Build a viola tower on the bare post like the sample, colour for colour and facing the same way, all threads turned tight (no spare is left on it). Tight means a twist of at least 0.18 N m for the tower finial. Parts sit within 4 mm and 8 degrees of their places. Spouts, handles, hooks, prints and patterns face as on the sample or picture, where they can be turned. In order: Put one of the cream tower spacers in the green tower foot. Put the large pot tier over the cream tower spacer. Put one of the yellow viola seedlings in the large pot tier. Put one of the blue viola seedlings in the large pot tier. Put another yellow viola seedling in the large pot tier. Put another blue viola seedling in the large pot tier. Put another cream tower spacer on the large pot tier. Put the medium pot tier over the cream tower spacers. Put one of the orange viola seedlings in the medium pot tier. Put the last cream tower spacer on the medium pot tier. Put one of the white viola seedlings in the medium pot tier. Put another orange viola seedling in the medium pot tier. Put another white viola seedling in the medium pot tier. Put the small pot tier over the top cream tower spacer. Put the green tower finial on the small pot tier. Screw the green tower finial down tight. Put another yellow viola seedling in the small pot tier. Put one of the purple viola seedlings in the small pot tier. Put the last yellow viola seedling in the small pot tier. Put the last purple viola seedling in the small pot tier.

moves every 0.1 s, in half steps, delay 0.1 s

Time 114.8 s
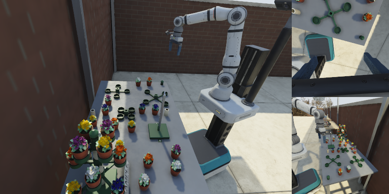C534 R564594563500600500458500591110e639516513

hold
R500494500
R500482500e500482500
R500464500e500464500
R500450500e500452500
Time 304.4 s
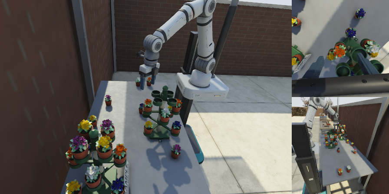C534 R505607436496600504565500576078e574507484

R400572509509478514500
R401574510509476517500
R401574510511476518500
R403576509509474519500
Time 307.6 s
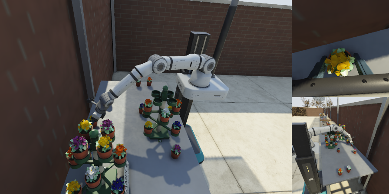C534 R420684441450587505509500600058e522586471

hold
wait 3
R501480501
R501460501
R507438498
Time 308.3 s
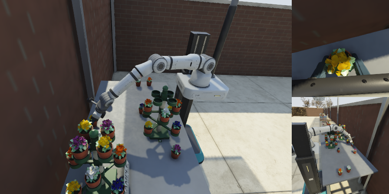C534 R420682441450587505509500600054e522585471

R518432495500500500500
R536424487
R559422483
R574422478
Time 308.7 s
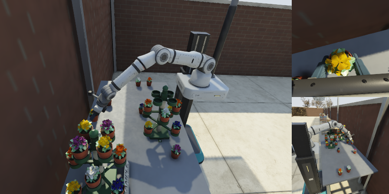C534 R425669440450586505509500600054e525571471

R581424477
R584428476
R587428476
R587428476
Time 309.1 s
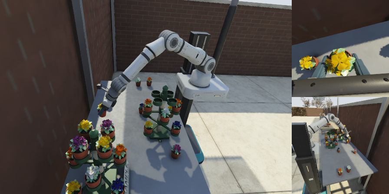C534 R443652435450586505509500600054e537545469

R587428476
R585426475
R584424476
R583422478
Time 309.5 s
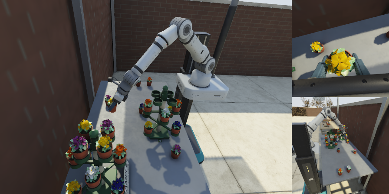C534 R458639431450586505509500600054e547533469

R581422479
R581424479
R583424478
R585428475
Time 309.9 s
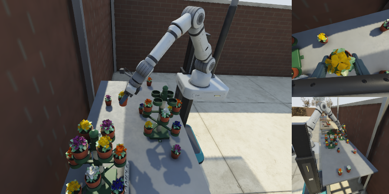C534 R475624427450586505509500600054e561520471

R589434473
R595442473
R598448470
R601456470
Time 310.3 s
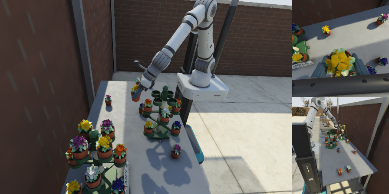C534 R493611422450586505509500600054e575510475

R603464470
R606472473
R608478477
R610486487
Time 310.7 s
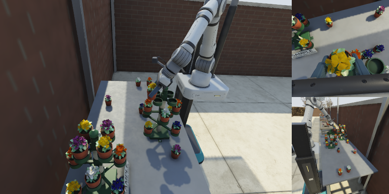C534 R514604417450586505509500600054e587504478

R610496498
R601506517
R585516532
R558520540
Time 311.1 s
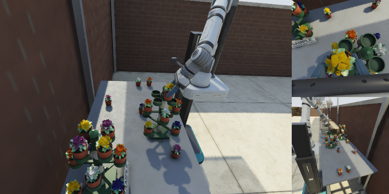C534 R535604418450586505509500600054e597500483

R537518537
R515510522
hold
R499502501
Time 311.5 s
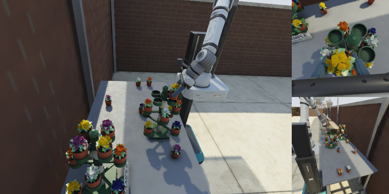C534 R542607424450586505509500600054e601498487

R500500500
hold
R500504500
R499516499499500499500
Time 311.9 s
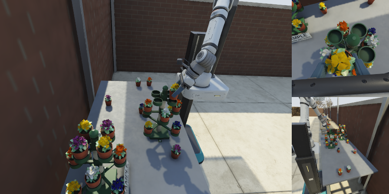C534 R542607424450586505509500600054e601498487

R499526499
R500526500
R500524500
R501520499
